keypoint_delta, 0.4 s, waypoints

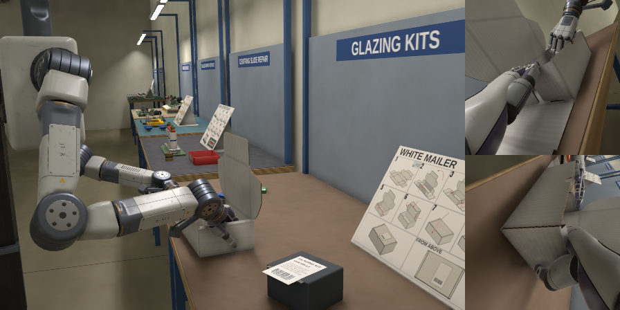R -13 453 1127, 56 81 19, -30 -1 95, 5, tips 15 41 121, 21 61 124, 4 62 124, -13 62 121, -28 63 110. L -138 474 1361, 34 81 -48, -65 58 50, 27, tips 48 -106 74, 27 -142 99, 4 -153 102, -17 -145 97, -40 -123 86. Base. Camera 480, -1 18 98, 100 3 0

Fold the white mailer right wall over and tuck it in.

R501499502497502506500502496t502516493i499491497m500495498r500496499l500500500 L502510500489504503496502498t503503503i500499498m500500500r497510510l500501501 B500500500
